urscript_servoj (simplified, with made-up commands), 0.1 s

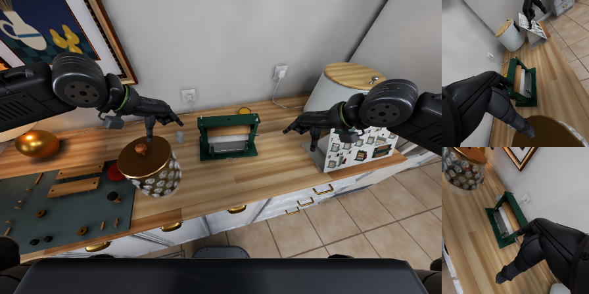R joints 93 81 -85 129 90 -59 10, 427 -239 314, -1 0 -100, 76 65 0, 58, tips 13 -10 103, 13 85 105, 5 36 62, -9 34 55, -18 33 50. L joints 112 67 -100 129 96 -57 12, 426 156 352, 0 0 -100, -63 78 0, 60, tips 12 11 103, 13 -88 104, 5 -37 62, -9 -34 55, -18 -33 50. Torso joints 910. Base. Head 0 52. Camera 129 -2 658, 61 0 -79, 0 -100 0
right: servoj([1.6215, 1.4142, -1.4892, 2.2585, 1.5655, -1.0294, 0.1664])
right: rq_move(70)
right: set_thumb([0.013, -0.010, 0.103])
right: set_index([0.013, 0.085, 0.105])
right: set_middle([0.005, 0.036, 0.062])
right: set_ring([-0.009, 0.034, 0.055])
right: set_little([-0.018, 0.033, 0.050])
left: servoj([1.9606, 1.1707, -1.7367, 2.2477, 1.6759, -0.9915, 0.2121])
left: rq_move(64)
left: set_thumb([0.012, 0.011, 0.103])
left: set_index([0.013, -0.088, 0.104])
left: set_middle([0.005, -0.037, 0.062])
left: set_ring([-0.009, -0.034, 0.055])
left: set_little([-0.018, -0.033, 0.050])
set_torso([0.910])
set_base([0.000, 0.000, 0.0000])
set_head([0.0007, 0.9072])

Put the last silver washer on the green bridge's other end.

right: servoj([1.6264, 1.4072, -1.4865, 2.2726, 1.5543, -1.0369, 0.1901])
right: set_thumb([0.013, -0.010, 0.104])
right: set_index([0.013, 0.089, 0.104])
right: set_middle([0.005, 0.037, 0.062])
left: servoj([1.9612, 1.1918, -1.7357, 2.2553, 1.6826, -0.9919, 0.1975])
set_base([-0.006, 0.014, 0.0134])
